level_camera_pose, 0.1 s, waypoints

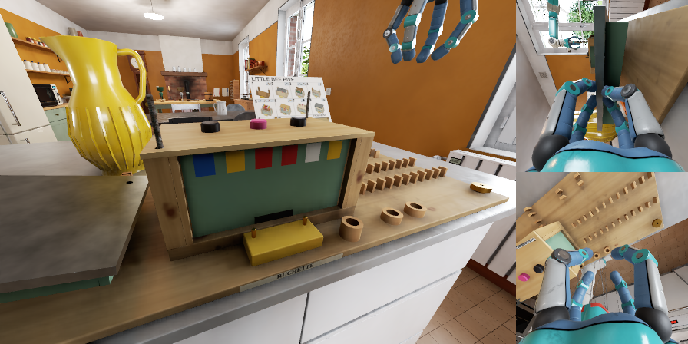R 262 -54 359, 0 100 0, 57 0 -82, 40, tips 0 -26 123, 27 0 123, 0 27 123, -27 0 123. L -437 95 96, 94 7 34, 20 70 -68, 10, tips 0 7 120, 16 0 122, 0 -16 123, -9 0 121. Base. Head -17 24. Camera 207, 0 41 91, 100 0 0
R565487340500600500557500418040t500500500i500500500m500500500r500500500 L391524274594507534520570432010t500500500i500500500m500500500r500500500 B500500500 E500500

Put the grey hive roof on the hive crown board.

R565487340500600501556501417041 L391518274594499534525571434000t500472475i458500454m501543453r539500456 B500500501 E501500
